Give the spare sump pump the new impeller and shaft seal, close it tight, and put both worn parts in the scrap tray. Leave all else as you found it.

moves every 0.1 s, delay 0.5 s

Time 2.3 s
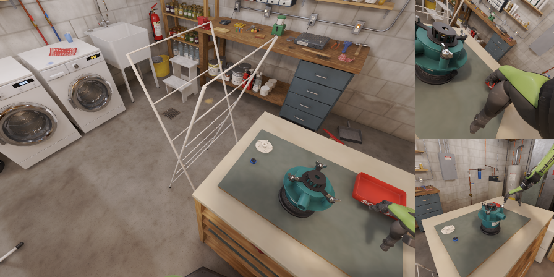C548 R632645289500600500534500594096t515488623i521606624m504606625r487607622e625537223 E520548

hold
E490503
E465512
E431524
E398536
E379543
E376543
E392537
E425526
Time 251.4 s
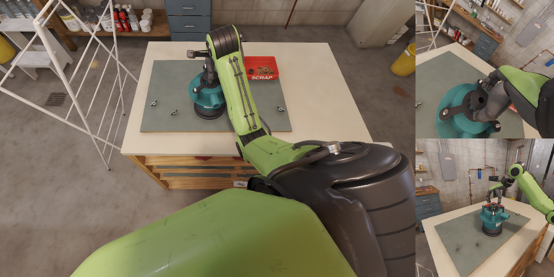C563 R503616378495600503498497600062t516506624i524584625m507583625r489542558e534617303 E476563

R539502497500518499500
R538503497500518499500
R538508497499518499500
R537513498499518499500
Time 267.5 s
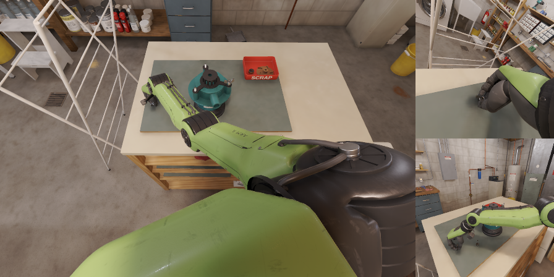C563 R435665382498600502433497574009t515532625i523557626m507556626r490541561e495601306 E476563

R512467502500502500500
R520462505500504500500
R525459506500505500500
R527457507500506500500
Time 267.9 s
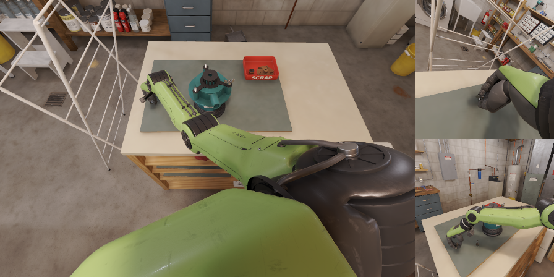C563 R435661381498600502432497574009t515533625i523557626m507556626r490542557e496602305 E476563

R528457507500506500500
R528458507499507500500
R528458507499508500500
R530460508500509500500
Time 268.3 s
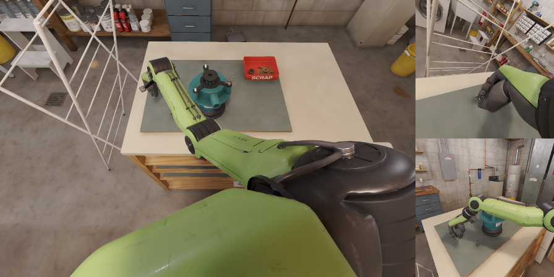C563 R442647383497600503435496576009t515533625i523557626m507556626r490543556e498605303 E476563

R533462509500509500500
R538468510500511499500
R543476511499513499500
R547486512500515499500t500519493
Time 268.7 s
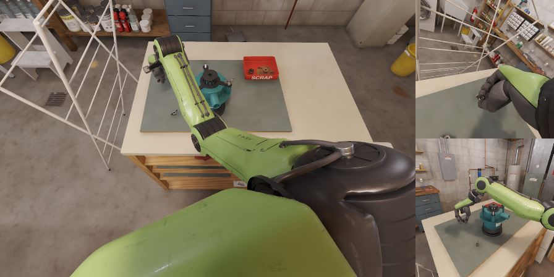C563 R453629386497600503443496582009t515533625i523557626m507556626r490543556e502606305 E476563

R549494512500516500500
R548499512500516500500
R545499511500515499500
R538500510500512499500
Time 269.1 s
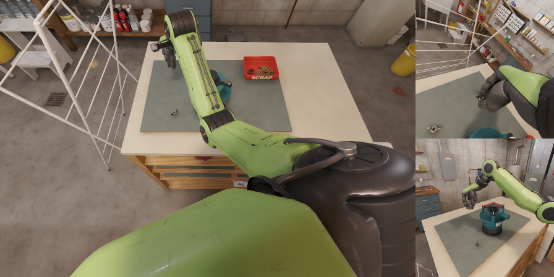C563 R468615389498600503455496589009t515533625i523557626m507556626r490543556e508605310 E476563

R529500507500509499500
R517500504500506500500
hold
hold
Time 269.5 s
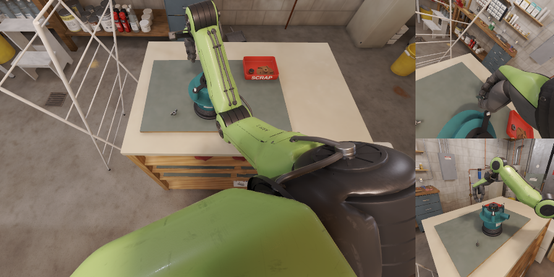C563 R487612394498600503477496597009t515533625i523557626m507556626r490543556e519605314 E476563

hold
R501507500
R501513500
R501516499
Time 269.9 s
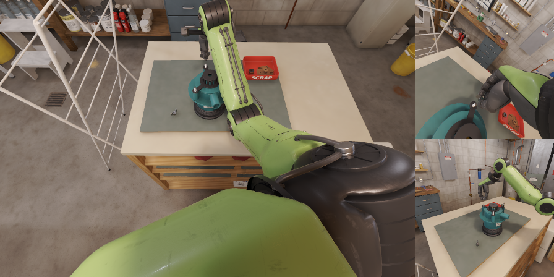C563 R497612397499600503489497599009t515533625i523557626m507556626r490543556e526605316 E476563

R500514499
R500510499
R500507500
R500506500
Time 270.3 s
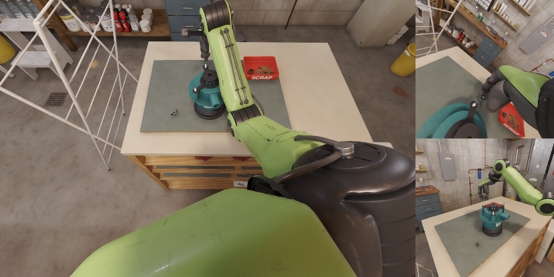C563 R498614397500600503489497599009t515533625i523557626m507556626r490543556e527606315 E476563

R500506500
Rt500518494
hold
hold
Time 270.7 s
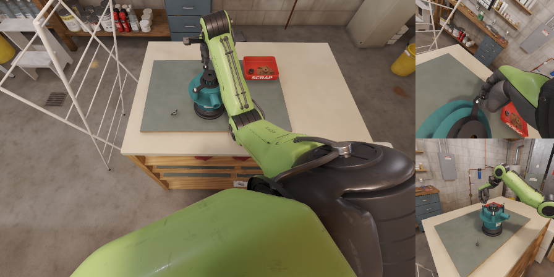C563 R498619397499600503489496599009t515533625i523557626m507556626r490543556e528608313 E476563

hold
hold
R500499500
hold
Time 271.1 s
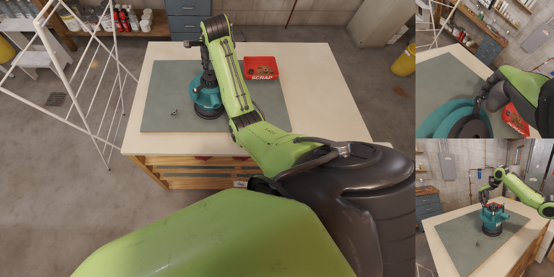C563 R498621397499600503489497599009t515533625i523557626m507556626r490543556e528609312 E476563

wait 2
R500501500
R500503500
R500504500
hold
R500500500
hold
Rt500514496i499494498m499492497
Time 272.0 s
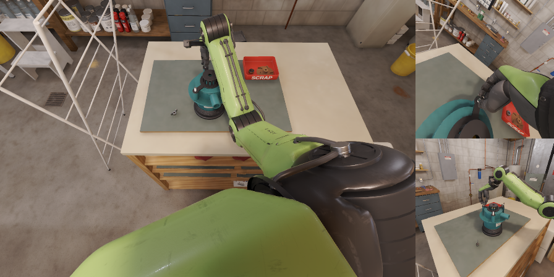C563 R498621397499600503489497599009t515533625i523557626m507556626r490543556e528609312 E476563

Rt500505499i500498499m500497499
Rt500499500i500501500m500501500
Rt500498500i500502500m500502500
R500498500t500497500i499503500m500503500
R500489500t500496500i499504500m500504500
R498480498500499500500t500490499i500512500m500514499r500498504
R490478492500496500500t500490499i501514500m500516499r500497506
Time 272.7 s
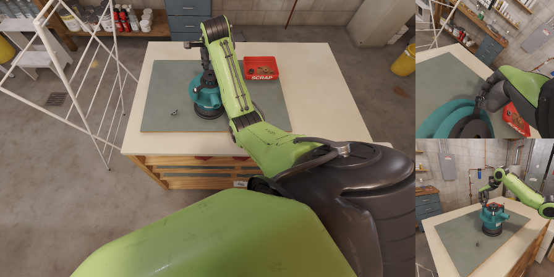C563 R498622397499600503489497599010t515531625i524557626m507556626r490543556e528609312 E476563

R480482485500493500500t500493500m500511500r500498508
R469488477500488500500m500504500
R462495471500485500500i500501500r500500504
R459500469499484500500t500501500
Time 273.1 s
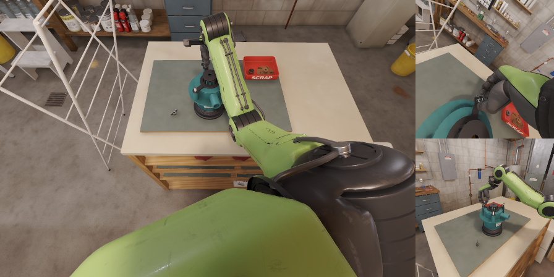C563 R498619397499600504489496599019t515527625i523562626m507561626r490543556e528609313 E476563

R459501469499483500500
R459502469500483500500
R460505470500483501500
R464516473500485501500
